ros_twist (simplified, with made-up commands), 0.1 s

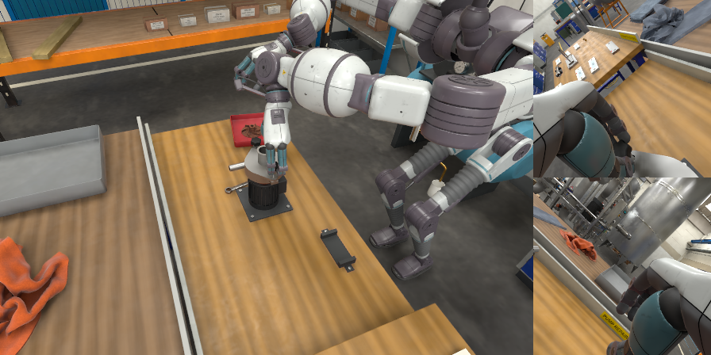R 728 -300 956, 45 -7 -89, 88 21 42, 43, tips 21 26 153, 30 89 155, 6 90 155. L 791 72 915, 0 1 -100, -22 -98 -1, 21, tips 21 -36 153, 30 -76 155, 5 -77 154. Base. Camera 1071 723 1528, -27 -68 -68, -93 36 2

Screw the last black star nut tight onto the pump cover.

right_twist: {linear: {x: 0.000, y: 0.000, z: 0.000}, angular: {x: 0.00, y: 0.00, z: 0.00}}
right_gripper: {position: 0.043}
right_thumb: {thumb_x: 0.000, thumb_y: 0.000, thumb_z: 0.000}
right_index: {index_x: 0.000, index_y: 0.000, index_z: 0.000}
right_middle: {middle_x: 0.000, middle_y: 0.000, middle_z: 0.000}
left_twist: {linear: {x: 0.005, y: 0.004, z: -0.012}, angular: {x: -0.12, y: -0.05, z: 0.00}}
left_gripper: {position: 0.005}
left_thumb: {thumb_x: 0.000, thumb_y: 0.000, thumb_z: 0.000}
left_index: {index_x: 0.000, index_y: 0.000, index_z: 0.000}
left_middle: {middle_x: 0.000, middle_y: 0.000, middle_z: 0.000}
cmd_vel: {linear: {x: 0.000, y: 0.000}, angular: {z: 0.00}}
